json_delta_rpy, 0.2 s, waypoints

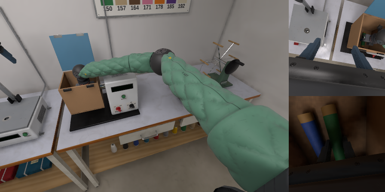R 905 120 993, 0 0 -100, 1 -100 0, 28. L 798 380 1354, 50 0 -86, 1 -100 0, 80. Camera 146 -21 1595, 72 -25 -65, -32 -95 1

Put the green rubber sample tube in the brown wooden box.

{"right": {"position": {"x": 0.3, "y": -0.7, "z": -9.2}, "rotation": {"roll": 0.1, "pitch": 0.6, "yaw": 0.0}, "grip": 0.38}, "left": {"position": {"x": 1.6, "y": -0.2, "z": -0.8}}}
